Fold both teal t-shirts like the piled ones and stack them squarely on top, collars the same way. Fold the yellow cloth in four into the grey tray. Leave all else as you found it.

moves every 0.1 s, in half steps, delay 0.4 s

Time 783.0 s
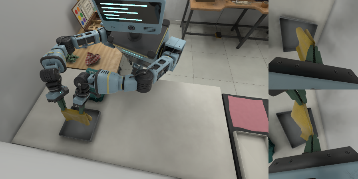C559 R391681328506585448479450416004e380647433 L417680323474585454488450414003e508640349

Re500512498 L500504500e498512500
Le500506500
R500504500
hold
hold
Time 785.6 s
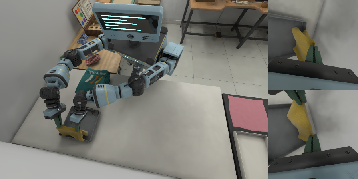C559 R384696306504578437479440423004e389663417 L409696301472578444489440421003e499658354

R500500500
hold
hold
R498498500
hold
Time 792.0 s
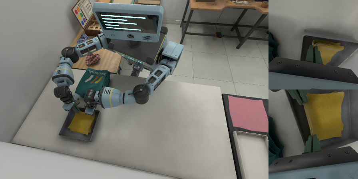C559 R391727343514597478479481404004e378671432 L416728338479597485482481403003e506672346

hold
hold
R500498498500500500510 L500500498500500500510
R500498496500500500517 L500500496500500500517
R500500496 L500500494
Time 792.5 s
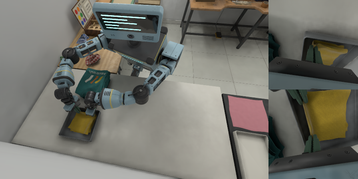C559 R391730343514597481479484404004e378672431 L417730338480597488482485403003e505674347

R500500496
L500498498
R500498498
R498496500 L500496500
R500496500 L500496500
R500490500 L500490500
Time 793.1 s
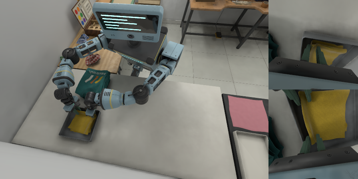C559 R391730343514597481479484404021e379672430 L417730337480597488482485403020e505674347

R500484500 L500484500
R500478500 L500478500
R500474500 L500474500
R500470500 L500470500
R500468500 L500468500
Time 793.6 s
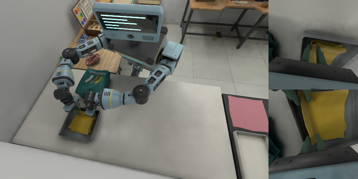C559 R391729342514597481479484404021e379671430 L417729337480597488482485403020e505673347

R500464500 L500462500
R500456500500500498503 L500456500500500500504
R498444498 L502444496e498462502
R494434496500498500507 L504436494500500500506
R492430498 L508430496
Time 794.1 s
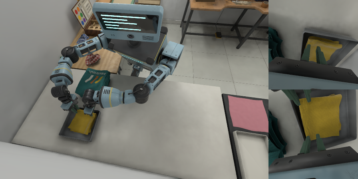C559 R391721342514597481479484404021e379668430 L417722337480597488482485403020e505669346

R490434503500500500505 L512434497500500500506
R490440503 L510440497
R492452502500500500505 L508452498500500500504
R494468500 L506466498
R496478500 L504478500
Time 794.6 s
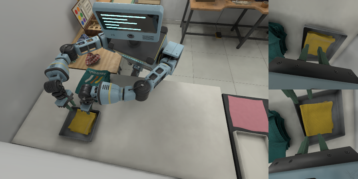C559 R390706342514597481479484403031e380661429 L417706337480597488482485403030e506661347

L502490500
R500496500
hold
hold
hold
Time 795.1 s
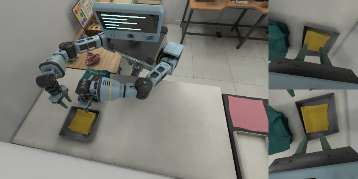C559 R388694342514597481479484404041e381656429 L420694336480597488482485403040e507655347

L498498500
R500494500 L498492500
R500480500e504486498 L500480500e494500502
R500464500e504480498 L500466500e494498504
R500452500e506472498 L500454500498500500500e492488508
R500452500e508468498 L500450500e493478512
R500456500e508464498 L500454502e495474512
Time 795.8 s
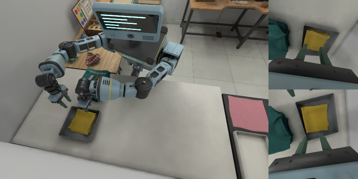C559 R388693342514597481479484403041e381655429 L419693336480597488482485403040e507654347

R500460500e506464500 L500460500e497472510
R500468502500500502500e504470500 L500468500e498478508
R500480500e502484502 L500480500e500486506
R500476500e504480500 L500476500e500482508
R500468500e506470502 L498468500498500502500e498476508
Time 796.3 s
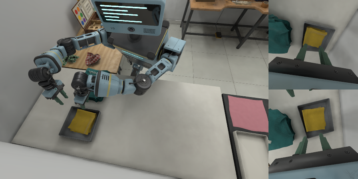C559 R388680342514597481479484404041e383647428 L420680336480597488482484403040e505650350

R502466500e508466502 L500466500e499474510
R502460500e510460501 L500460500e497466514
R500462500e510462501 L500462500e497464516
R498462500498500500500e510464501 L500462500e497464516
R500464500e512464503 L500464500e497466518
